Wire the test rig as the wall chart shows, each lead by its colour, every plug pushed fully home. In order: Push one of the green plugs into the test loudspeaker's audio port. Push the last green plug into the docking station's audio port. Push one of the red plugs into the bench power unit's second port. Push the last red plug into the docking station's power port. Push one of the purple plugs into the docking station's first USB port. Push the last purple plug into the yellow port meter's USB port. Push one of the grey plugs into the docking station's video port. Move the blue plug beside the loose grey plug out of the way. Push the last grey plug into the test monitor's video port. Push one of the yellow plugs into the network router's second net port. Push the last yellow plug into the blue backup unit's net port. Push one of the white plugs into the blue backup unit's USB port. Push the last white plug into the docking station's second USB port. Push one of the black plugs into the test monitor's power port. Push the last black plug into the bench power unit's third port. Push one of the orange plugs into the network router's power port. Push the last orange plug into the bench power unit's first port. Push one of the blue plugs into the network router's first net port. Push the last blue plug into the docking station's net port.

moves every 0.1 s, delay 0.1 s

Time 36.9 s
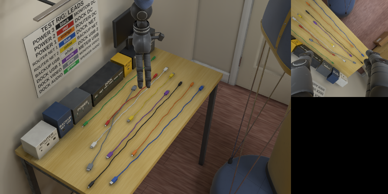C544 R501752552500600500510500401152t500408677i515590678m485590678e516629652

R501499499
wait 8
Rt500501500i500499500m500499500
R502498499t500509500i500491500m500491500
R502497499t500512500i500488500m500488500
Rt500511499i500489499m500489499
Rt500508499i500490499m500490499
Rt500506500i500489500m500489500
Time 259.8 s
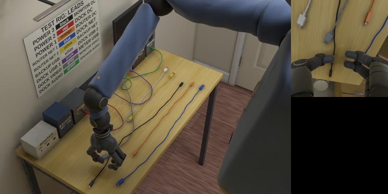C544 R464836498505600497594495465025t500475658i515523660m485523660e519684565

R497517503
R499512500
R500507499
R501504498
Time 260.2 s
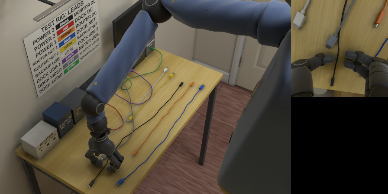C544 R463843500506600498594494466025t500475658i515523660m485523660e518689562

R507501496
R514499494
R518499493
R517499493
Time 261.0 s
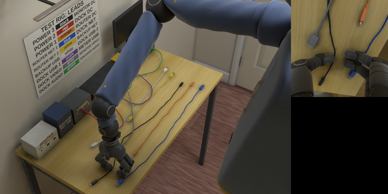C544 R474844496505600498594495466025t500475659i515523660m485523660e521691565

Re499500499
R500497499
R497493501
R496489501500501500500
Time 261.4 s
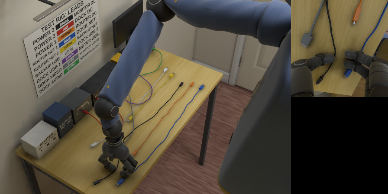C544 R476843495505600498594495466025t500475659i515523660m485523660e521690566

R494484504498507502500
R491481509495513504500
R487483517494516504500t500500499
R484486522494517505500
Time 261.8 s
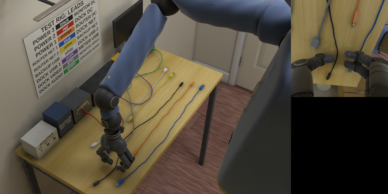C544 R473837498500600493588496453025t500475659i515523660m485523660e526688572

R482490524495517505500
R481492523495516506500e525503523
R484494521495516506500e525503522
R488495517495515506500
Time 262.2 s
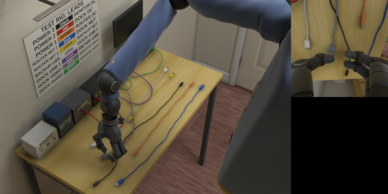C544 R465833509490599487574498433025t500475658i515523660m485523660e537688583

R492497511497512506500
R495498507498509505500
R498498502499505502500
R499499500500502501500
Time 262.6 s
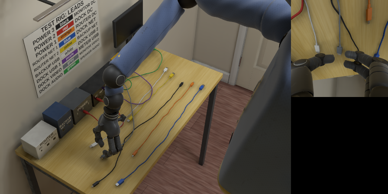C544 R461832514481597485562500421025t500475658i515523660m485523660e545690589

hold
hold
hold
hold
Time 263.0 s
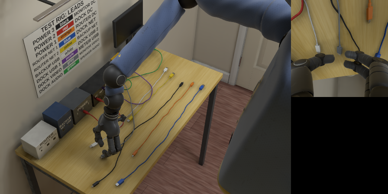C544 R461832514480597485561500421025t500475658i515523660m485523660e546691590

hold
hold
hold
hold
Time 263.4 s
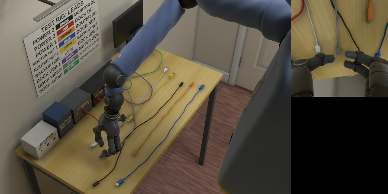C544 R461832514480597485561500421025t500475658i515523660m485523660e546691590

hold
R496508500501502498500
R492517501503503496500
R494518499
R499514498501501499500
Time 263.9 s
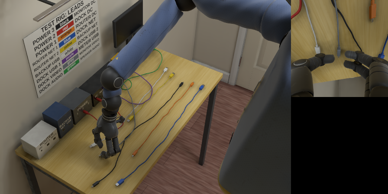C544 R459836515483598487559500420025t500475658i515523660m485523660e543693587

R504507496
R506501493
R507499491
R506499490
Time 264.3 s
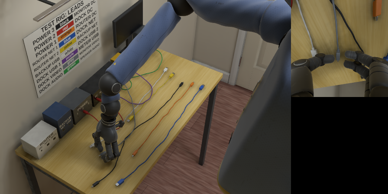C544 R460840513484598488559500419025t500475658i515523660m485523660e542696585

R505499491
R505498493e499500499
R502494496e499494501
R499487501500500501500
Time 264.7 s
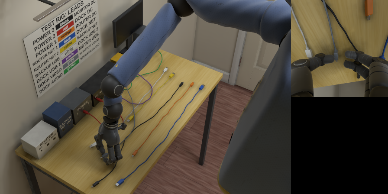C544 R462840510484598488559500419025t500475658i515523660m485523660e542697585

R501480506499497502500
R504477510497495503500
R503485507498496503500
R501495501
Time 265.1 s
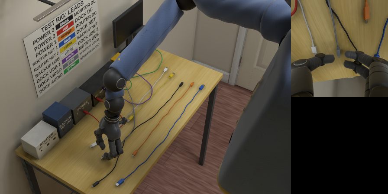C544 R463833513481597485562500421025t500475658i515523660m485523660e546691590

hold
hold
R500504500502497497500
R501509502504493495500
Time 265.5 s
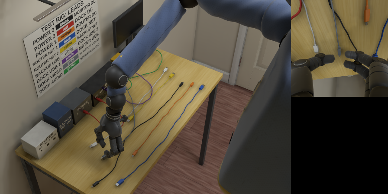C544 R463832513480597485563501422025t500475658i515523660m485523660e546691590

R500510502505492494500
R500510502505493495500
R501512501503495497500
R501512500
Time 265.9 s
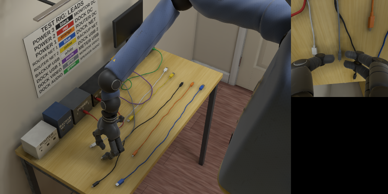C544 R463837515489599489571500429025t500475658i515523660m485523660e539690585

R498507502
R495502504
R494500505
R493500504
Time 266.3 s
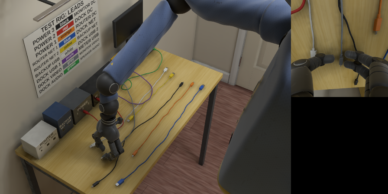C544 R462841516491599489572499431025t500475658i515523660m485523660e538693583

R493500504e495499496
R494501505
R494501505
R496501504
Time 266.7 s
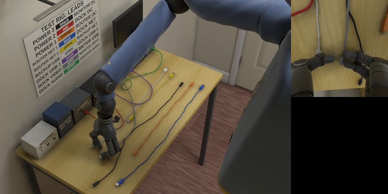C544 R459841519491599489572499431025t500475658i515523660m485523660e537692582

R498493501501500500500
R501484498500501501500
R504477492496504504500
R507474487492507507500
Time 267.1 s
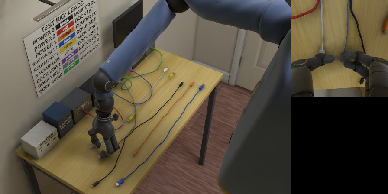C544 R458839520490599489572500430025t500475658i515523660m485523660e537690583

R506482491494505506500
hold
hold
hold
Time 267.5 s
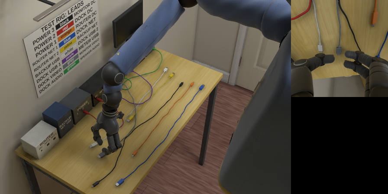C544 R460832516482597483567500426025t500475658i515523660m485523660e545690590

hold
hold
hold
hold
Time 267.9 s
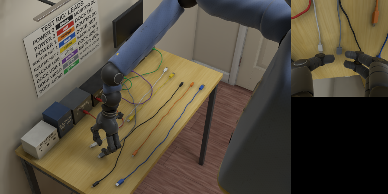C544 R460832516482597483567499426025t500475658i515523660m485523660e546690590

hold
hold
R500514499
R500527500e498516494
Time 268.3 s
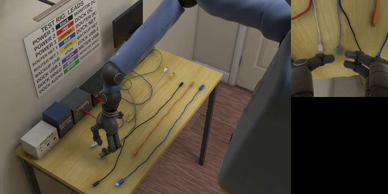C544 R460833516482597483567500426025t500475658i515523660m485523660e546690590

R501525500
R500514500
R502507499
R501503498
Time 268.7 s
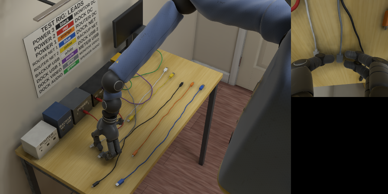C544 R460842517482597483567499426025t500475658i515523660m485523660e545696588

hold
hold
Rt500504500i500496500m500496500
Rt500505500i500495500
Ri500495500m500495500
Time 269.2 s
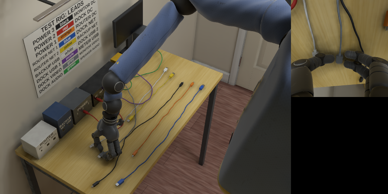C544 R460843517482597483567499426024t500476658i515522660m485522660e545697587

R501499499t500503500i500495500m500495500
Rt500503500i500495500m500496500
Rt500503500i500495500m500495500
R500499499t500498500i500495500m500501500
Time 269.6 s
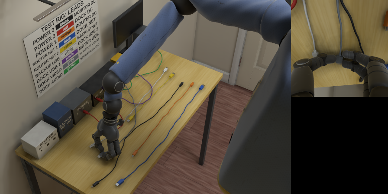C544 R460843517482597483567499426013t500481658i515516660m485517660e545697587

Ri500495500
Ri500495500
Ri500495500
Ri500495500
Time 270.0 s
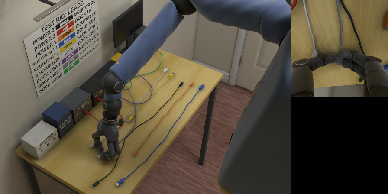C544 R460843517482597483567499426012t500479658i515510660m485517660e545697587

Ri500495500
Rt500502500i500499500
Rt500505499i500499499m500497499
Rt500506498i500498498
